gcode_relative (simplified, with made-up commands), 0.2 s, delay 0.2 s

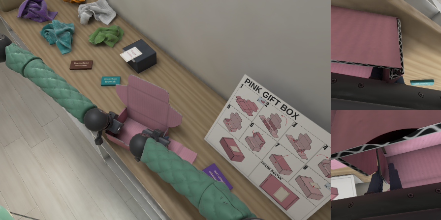R 737 -148 48, 68 7 -73, -10 99 0, 14. L 671 62 24, 50 10 -86, -10 99 5, 13. Base. Camera 310 -502 1037, 45 36 -82, 63 -78 0

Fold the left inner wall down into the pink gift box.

T2 G91 G1 X0.4 Y0.6 Z-5.0 A0.0 B-1.0 C-0.4 S11.5
